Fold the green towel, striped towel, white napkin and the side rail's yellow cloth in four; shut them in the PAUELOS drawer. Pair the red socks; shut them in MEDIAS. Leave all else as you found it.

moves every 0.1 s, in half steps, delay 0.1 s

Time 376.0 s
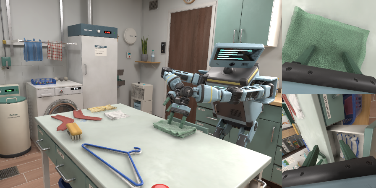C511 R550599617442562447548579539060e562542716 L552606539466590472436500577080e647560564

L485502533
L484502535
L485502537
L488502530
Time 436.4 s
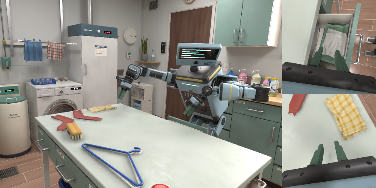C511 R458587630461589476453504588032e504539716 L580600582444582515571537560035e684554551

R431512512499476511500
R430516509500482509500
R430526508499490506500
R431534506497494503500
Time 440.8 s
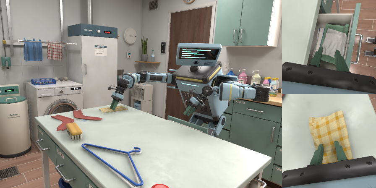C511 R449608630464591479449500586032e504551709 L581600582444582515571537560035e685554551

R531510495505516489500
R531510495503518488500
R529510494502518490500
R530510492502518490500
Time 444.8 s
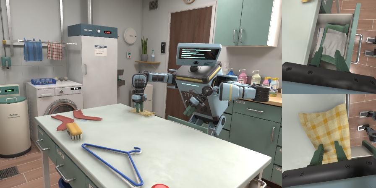C511 R503608619504600495573500568032e507550697 L581600582444582515571537560035e685554551

R514504504499508497500
hold
hold
hold
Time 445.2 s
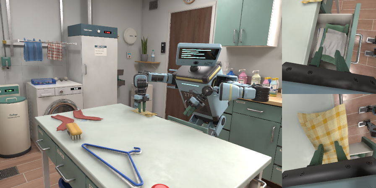C511 R505608619504600494576500565032e507550698 L581600582444582515571537560035e685554551

hold
R500490500499500502508 L495496502497500503510
R500478500498500504500 L489490506493500506500
R501464503496500505500 L475488515488498508500
R501460507495502506515 L461488526485498509513
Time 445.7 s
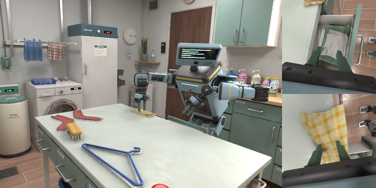C511 R505604619502600493576503565040e507547700 L578599583442581511570542558045e682553551

R501466512491502511500 L458492529487498509500
R504478515488500516500 L461496528487498509500
R507484523484500521500 L460498530486498511500e445498495
R512486532483500523500 L458500534488498512500e436494499
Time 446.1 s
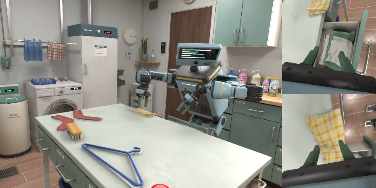C511 R506599622493599486576515563055e505544705 L570598589437578503566552554058e673553549

R513488539483500523500 L456500537489498510500e435502499
R515488540484500521500 L456500537490498508500e431504501
R515492540485500519500 L457502535490498508500
R514488537484500521511 L457500535489498510508
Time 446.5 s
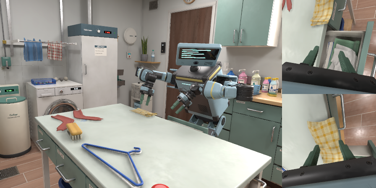C511 R509596630476593473572536560055e503542718 L561598596432573496561561551058e659553549

R515496535484500521500 L456502537489498510500
R513498530484500521500 L456500537489498510500
R510506527484500521500 L458504538489498510500
R509514524485500519500 L462508540491498509500e433510522
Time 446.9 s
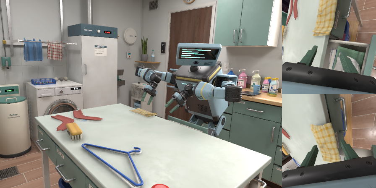C511 R512595638460583460563556553066e502542729 L550598605426566488555570546066e639556553

R510524522485500517500 L462512540491498509500
R510530522485500519500e497520516 L460514539490498508500
R507530519484500521500 L463518533490498508500
R504532515482500520500 L464520525489496510500
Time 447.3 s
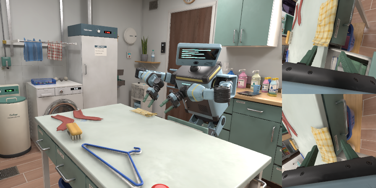C511 R514601643449570451554571545066e501547733 L542602614422560482550576541066e625560559

R498534504485500519500 L464524512490498508500
R490532493486500516500 L461526498492500507500
R479530479491500511500 L461530489494500508500
R467528472494500508500 L461528484495500506500
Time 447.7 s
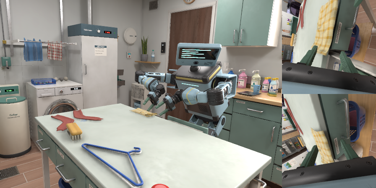C511 R512608642441559444545581537066e501555732 L533607614419554478545582537066e619565563

R459518466495500506500 L459520479e490504508
R458510467 L457508474499500502500
R465504471e500496491 L466502473
R477500478e499492493 L477502478
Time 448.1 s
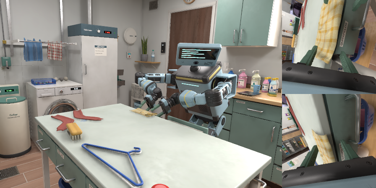C511 R503611635439556443543583536066e501557730 L525610609418553477543583536066e618566564

R488498488e499496497 L489500486
Re499500502
hold
hold
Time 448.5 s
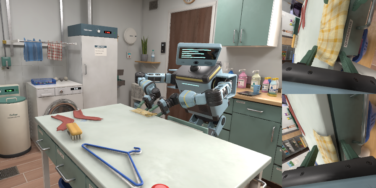C511 R502610633440556443543583536066e501556729 L523610607418552477543583536066e618565564

R499496502500500500486 L502498501500500500486
R499490502500500500468 L503494503500500500468
R501486503 L505488504
R505486504500500500471 L506486505500500500471
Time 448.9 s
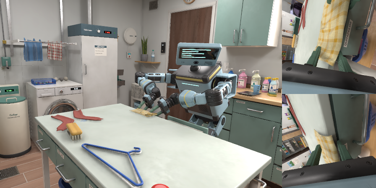C511 R502609634440556443543583536034e501556730 L524609608418553477543583536034e618565564

R505486504 L505486504
R504488502500500500480 L502482501499500502490
R500492500 L498488499498500499491
R498496499 L496496498498500499495
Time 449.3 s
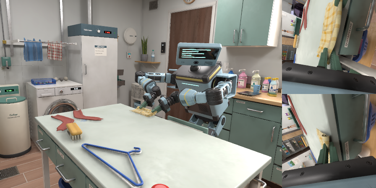C511 R503606634440556443543583536003e501555730 L525606608418552477543583535006e619564563

R498498499 L498500499500500500500
hold
hold
hold
R502492501503500499500 L500492500501500498500
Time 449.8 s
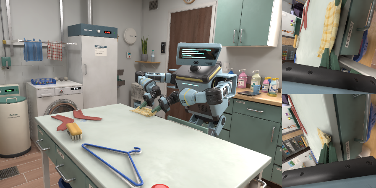C511 R502606634440556443543583536003e501554730 L525606608418552477543583535004e618563564

R503482499503500497500 L502482501503500497500
R505472498504500495500 L503472499504498495500
R507466499505500494500e502466496 L503466497505498494500
R510462498506500492500 L506462496506500492500e508464493
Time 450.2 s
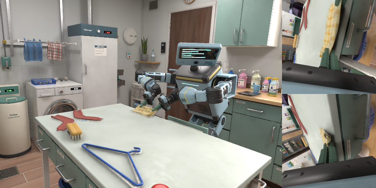C511 R503602634441559445545581538003e501550730 L525602608420555477545581538004e619560563

R511462496509500491500 L509462495509500491500e513458491
R509460491509500491500 L508458493509500491500
R510468492509500491500 L513470491508500488500
R514464489507500490500 L515466487507500490500
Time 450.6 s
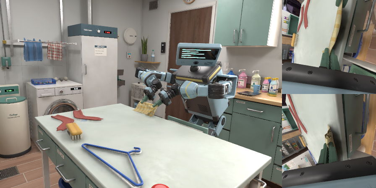C511 R505594633445566448550575542003e502542728 L527594607424562481550575542004e621552561

R517468486507500490500 L517468486508500493500
R521472483506500492500 L521472483507500494500
R524474480504500495500 L524474480505500494500
R529480480504500495500 L529478480503500493500
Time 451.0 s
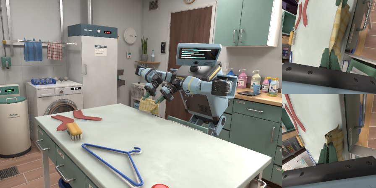C511 R509587630450571451555570546003e503537723 L531587603427567484554570546004e627547559

R532482479504500495500 L531482481503500495500
R532484479504500495500 L532486479504500495500
R532486479504500495500 L531488477504500495500
R532490479504500495500 L532490477504500495500
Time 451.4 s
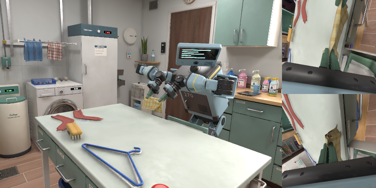C511 R515583626452574453557567547003e505535718 L537583600429569486557567547004e633546556

R532494477 L532492477504500495500e538488489
R535496477503500497500 L533496476
R535500477503500497500 L533500476502500496500
R533502476502500496500 L535504477503500495500
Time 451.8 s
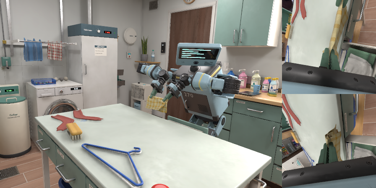C511 R523581620454577455559564549003e507532707 L545582594431572488559565549004e643544553

R532504477502500496500 L532502477
R532504477502500496500 L533502476503500497500
R533502476 L533504476
R535502477503500499500e520488461 L533504476502498496500
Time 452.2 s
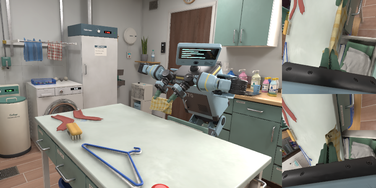C511 R530582615456578456560562550003e510532699 L552582589433574489560562550003e653546551

R532504477503500497500 L533504476
R532504477 L533504476501500498500
R533506476502500496500 L532506477503500497500
R534506474 L531506475503500497500
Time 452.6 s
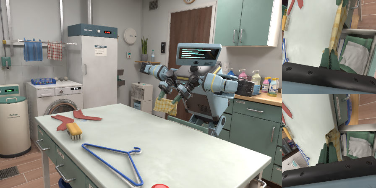C511 R538583610457580457561560551003e514531691 L559583584434575490561561551003e662547550

R531508475503500497500 L530506474502500496500e545502499
R530510474 L530510474e545504499
R528512473 L528512473e541504501
R525516474 L528518473
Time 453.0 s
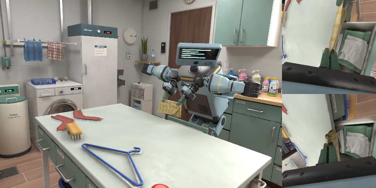C511 R544585605458581459562559552003e518532685 L565584579436576491562559552003e669548549

R525518474 L525518474
R524522476 L524524476
R522524477 L522526477
R518530480 L519530478
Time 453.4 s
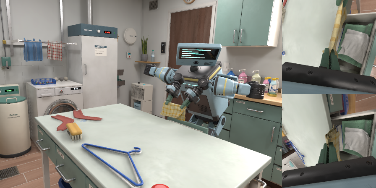C511 R549589599458581459562558552003e522534679 L571588573436576490562559552003e677550550

R515532483 L514532480
R508536484497500501500 L508534484499500502500
R501536487496500505500 L501536487498500504500
R496538489495500506500 L496538489496500505500
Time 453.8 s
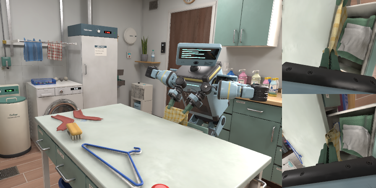C511 R552595595458581459562559552003e525538674 L574595569435576490562559552003e682554551

R493538490495500506500 L493538490495500506500
R493538492496500505500 L495540491495500506500
R494536495496500505500 L494538493495500506500
R495530496496500505500 L495530496496500505500
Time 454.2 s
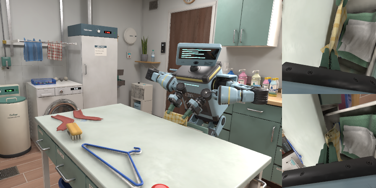C511 R551605593454577456559564549003e526544671 L573605567432572487559564549003e683559551

R497522497496498505500 L496522498496500505500
R498512499 L498510499
hold
hold
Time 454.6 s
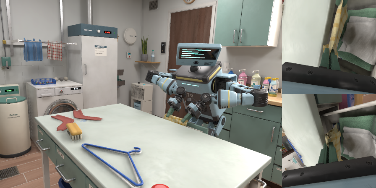C511 R550609592452574453557567548003e526546671 L572609566430570486557567547003e683561551

hold
hold
L499500497
hold
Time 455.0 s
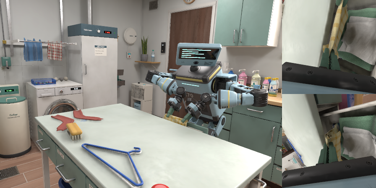C511 R550609592452574453557567548003e526546671 L572609566430570486557567547003e683561551

hold
hold
hold
hold
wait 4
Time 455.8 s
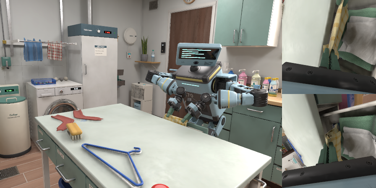C511 R550609592452574453557567548003e526546671 L572609566430570486557567548003e683561551

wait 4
R502500501500502500500 L504500502
R505500504 L506502505
R509502509 L509504509503502499500
R511504509501500498500e503496497 L511506509503502497500
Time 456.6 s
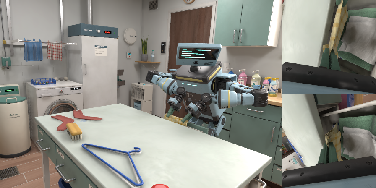C511 R551609593452574454557567548003e526546670 L573609567430570486557567548003e684561551

R511508509502500496500 L511508509503500497500
R511510509504500495500 L511510509502500496500
R509514509 L509514509502500496500
R509514509503500497500 L510514507503500497500
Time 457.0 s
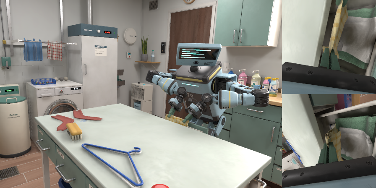C511 R553611595454576455559564549003e526546670 L575611569431572488559565549003e685561552

R509514509502500496500 L510514507503500497500e502496501
R510516507502500496500 L510516507502500496500
R508516506504500495500 L508514506503500495500
R509514509505500494500 L510514507505500494500
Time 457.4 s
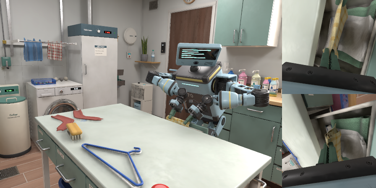C511 R556614597455578456560562550003e526548670 L577614571433574489560562550003e685561552

R509514509505500494500 L510514507505500494500
R509514509505500494500 L511514509505500494500
R511514509505500494500 L511514509505500494500
R511514509505500494500 L512514508505500494500
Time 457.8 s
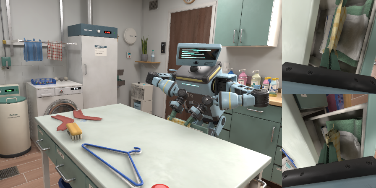C511 R557617598459582459563558552003e526550670 L579617572437577492563557552003e685561552

R511514509506500492500 L512514508506500492500
R511514509506502492500 L511514509506500492500
R511512509508502493500 L509514509506500492500
R511512509508500493500 L511514509506500492500
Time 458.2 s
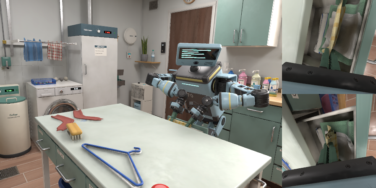C511 R560620600463585462566553554003e526552670 L581620574440580495566552554003e685561552

R511514509506500492500 L511514509508500493500
R511514509506500492500 L511512509508500493500
R510510507506500492500 L510510507506500492500
R506508505505500494500 L508508506505500494500
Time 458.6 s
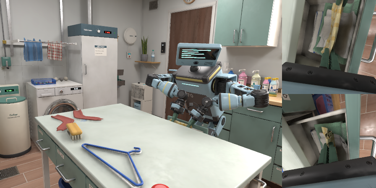C511 R562623602468589467569545556003e525554670 L584623576446584500569545557003e685562552

hold
hold
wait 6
R500496500 L500496500
R500490500 L500492500497500501500
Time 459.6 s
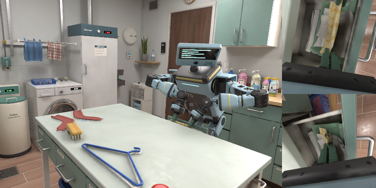C511 R563623603470590469570543557003e525555670 L585623577447585502570542558003e685562552

R500484500499500502500 L500484500
R498480499498498504500 L499480497497500503500
R496480498498498504500 L497480497496500505500
R496480498497500503500 L497480497
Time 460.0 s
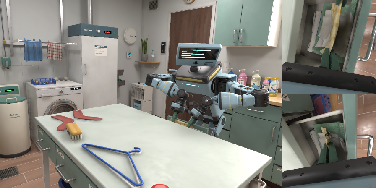C511 R563620603469589468569545557003e525552671 L584620577446584500569545557003e686561552

R496480498497500503500 L497480497497500503500
R496480498497500505500 L497480497496500505500
R495480496497500505500e506480496 L495480496496498505500
R494478495495500506500 L494478495496498505500
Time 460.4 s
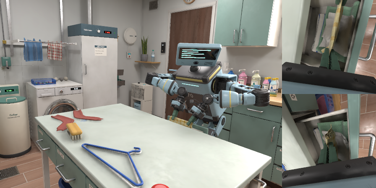C511 R562616602466587465567548556003e525549671 L584616576443582497568549555003e687560552

R492480494495500506500 L492480494495500506500
R490482493495500506500 L490480493495500506500e500490500
R491484491496500505500 L490482493495500506500
R489484491496500505500 L489484491495500506500
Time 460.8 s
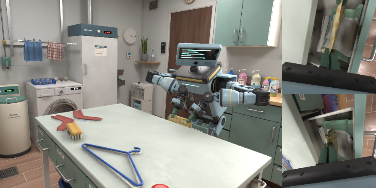C511 R560611601462584462565553554003e526546671 L582611575440580494565554554003e687558552

R487486490495500506500 L487488490495500506500
R484488488494500508500 L484490488494500508500
R484494486494500508500 L484494488495500506500
R484498486495500506500 L483498485495500506500
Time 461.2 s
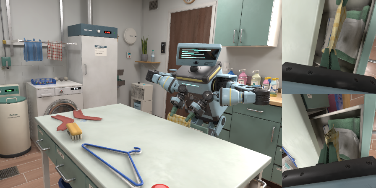C511 R557609598458581459562559552003e526544671 L579609572436576491562559552003e686559552

R484502486496500505500 L483502485496500505500
R483504485496500505500 L484504486496500505500
R484504486495500506500 L484504486495500506500
R485506489495498506500 L484506486495500506500
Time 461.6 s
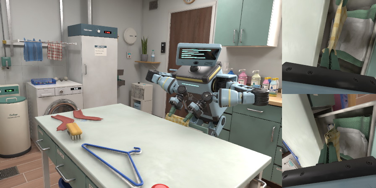C511 R554609596455578457560562550003e526545671 L576609570433574488560562550003e684559551

R487510490496498505500 L487508490496502505500
R489514491497500503500 L490514493497500503500
R494516495497500503500 L494518495498500504500
R495518496497500503500 L495520496498500504500
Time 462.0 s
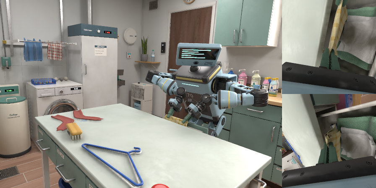C511 R551612593453575454557566548003e526547670 L573612567431571486558566547003e683562551

R496520498 L497520497
R498520499499500502500 L498520499499500502500
R501518503500500500500 L504518502500500500500
R506518505503500497500 L509518504502500496500
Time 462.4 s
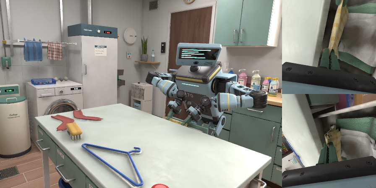C511 R551616593452574453556567547003e526550670 L572616567429569486557568547003e683564551

R510518507504500495500 L510518507503500495500
R511516509504500495500 L511518509504500495500
R513516510505500494500 L513516510505500494500
R515516511506500492500 L513516510506500492500
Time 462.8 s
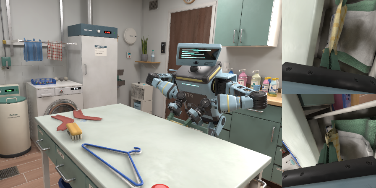C511 R553619594454577455559564549003e526552669 L574620568432572488559564549003e683564551

R513514510506500492500 L513514510509500491500e496494500
R512514512509500491500 L513514510509500491500e498492499
R514516513509500491500 L515514511507500490500e498494499
R514516513509500491500 L515516511507500490500
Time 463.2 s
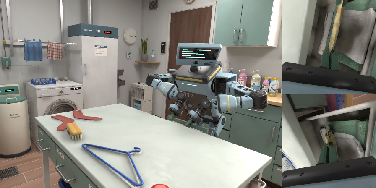C511 R556623597459582459563557553003e526554670 L577623571437577492563557552003e683563551

R513512510509500489500 L513514510509500489500
R511512509510502487500 L513514510510500487500
R511512509510500487500 L512512508510500487500
R511510509509500489500 L510510507509500489500
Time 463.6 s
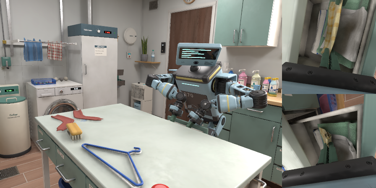C511 R558626599466588466567548556003e525556670 L580626573444582497568548556003e682563551

R508508506507500490500 L507508508507500490500
R505506504506500492500 L506506505506500492500
hold
hold
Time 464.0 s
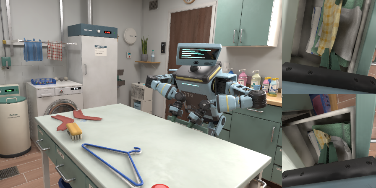C511 R560627600472591470570541559003e525557671 L582627574449586502571541558003e681562551

hold
L500500500
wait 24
R506498505503500497510 L505496504502498496508
R511494509505500494519 L512494508504498495518
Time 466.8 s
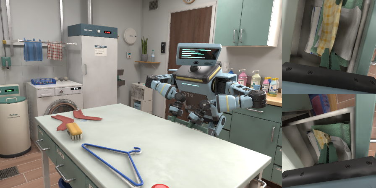C511 R560627600472591470570541559003e525557671 L582627574449586502571541558003e681562551

R511492509 L512492508504500495500
R510488507503502497505 L509488509504500495500
R512480508501502498500 L510480511501500498500
R513472510497500501500 L515472511499500502504
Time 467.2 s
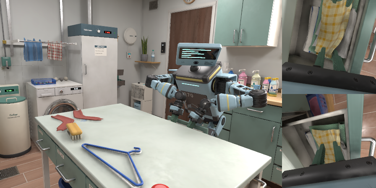C511 R562625602475593473572536559024e525555671 L584625576452588504571536560021e682561551

R516460514496500505500e503468499 L516460512496500505500
R519450515497500507504 L517448515495500506500
R519440515 L519440515
R517436515 L517434515499500502504
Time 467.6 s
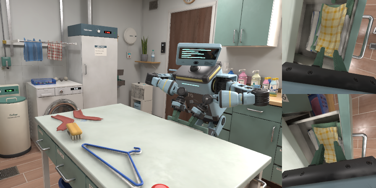C511 R566617605472591471571540558028e525550671 L587617579449586502570540559025e686559552

R512434512502500496500 L512434512502500496500
R509438509504500495500 L508440510505500494500e503474499
R505464504504500495500 L504462506e498478499
R502490501501500498503 L502488501
